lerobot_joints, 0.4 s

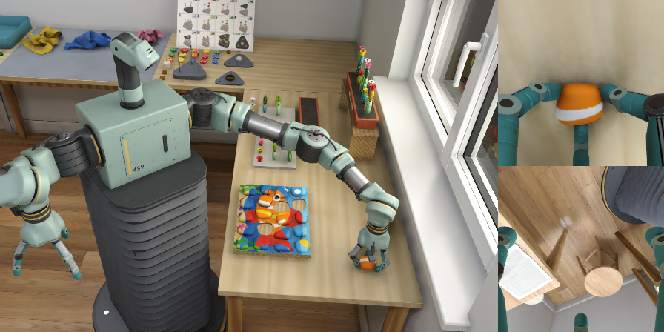R joints 109 80 -78 137 -117 138 108, 279 -359 262, 0 0 -100, 17 99 0, 142, tips 0 -82 147, 71 41 147, -71 41 147. L joints 80 40 -95 41 -114 92 -138, 613 449 16, 0 1 -100, -39 -92 -1, 49, tips 0 32 146, 28 -16 147, -28 -16 147. Torso joints 322. Base. Camera 1162 -453 1181, -61 48 -63, 60 80 2
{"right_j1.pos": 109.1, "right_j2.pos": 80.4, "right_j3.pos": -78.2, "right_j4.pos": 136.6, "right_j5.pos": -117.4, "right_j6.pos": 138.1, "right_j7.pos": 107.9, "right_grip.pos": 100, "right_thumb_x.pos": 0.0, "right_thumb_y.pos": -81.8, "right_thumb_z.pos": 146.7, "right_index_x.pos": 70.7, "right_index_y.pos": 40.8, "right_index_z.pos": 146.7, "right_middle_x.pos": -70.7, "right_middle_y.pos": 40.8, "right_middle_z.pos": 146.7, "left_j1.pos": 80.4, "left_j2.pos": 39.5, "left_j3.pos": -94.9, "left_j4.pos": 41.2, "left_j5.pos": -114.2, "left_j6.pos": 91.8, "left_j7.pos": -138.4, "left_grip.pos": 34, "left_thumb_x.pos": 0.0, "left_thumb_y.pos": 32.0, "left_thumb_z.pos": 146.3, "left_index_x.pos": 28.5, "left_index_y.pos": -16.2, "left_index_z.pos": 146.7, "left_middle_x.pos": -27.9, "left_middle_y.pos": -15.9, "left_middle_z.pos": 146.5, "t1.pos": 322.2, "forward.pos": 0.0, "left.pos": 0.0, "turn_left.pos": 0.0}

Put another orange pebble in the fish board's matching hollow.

{"right_j1.pos": 109.1, "right_j2.pos": 80.4, "right_j3.pos": -78.2, "right_j4.pos": 136.6, "right_j5.pos": -117.5, "right_j6.pos": 138.1, "right_j7.pos": 107.9, "right_grip.pos": 100, "right_thumb_x.pos": 0.0, "right_thumb_y.pos": -81.8, "right_thumb_z.pos": 146.7, "right_index_x.pos": 70.7, "right_index_y.pos": 40.8, "right_index_z.pos": 146.8, "right_middle_x.pos": -70.7, "right_middle_y.pos": 40.8, "right_middle_z.pos": 146.8, "left_j1.pos": 81.5, "left_j2.pos": 40.1, "left_j3.pos": -95.2, "left_j4.pos": 42.4, "left_j5.pos": -114.5, "left_j6.pos": 92.8, "left_j7.pos": -138.2, "left_grip.pos": 22, "left_thumb_x.pos": 0.0, "left_thumb_y.pos": 20.6, "left_thumb_z.pos": 143.4, "left_index_x.pos": 12.2, "left_index_y.pos": -7.1, "left_index_z.pos": 140.7, "left_middle_x.pos": -13.3, "left_middle_y.pos": -8.1, "left_middle_z.pos": 141.6, "t1.pos": 322.2, "forward.pos": 0.0, "left.pos": 0.0, "turn_left.pos": 0.0}
